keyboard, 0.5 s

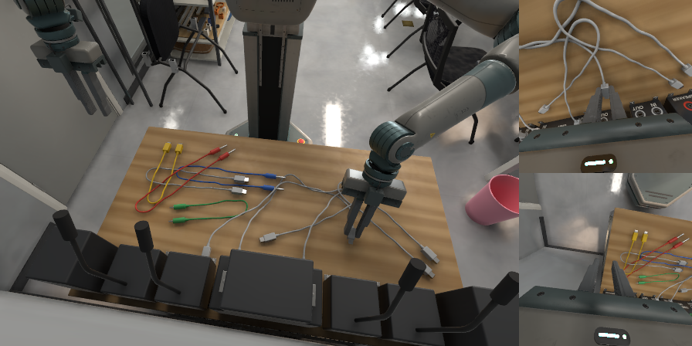R -421 489 495, -2 99 -17, 99 0 -13, 30. L 244 656 226, -12 90 -41, 96 0 -28, 17. Base. Camera 693, 0 85 52, 100 0 0

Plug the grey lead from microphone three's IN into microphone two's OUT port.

L> a44 r41 s51 q6 x17
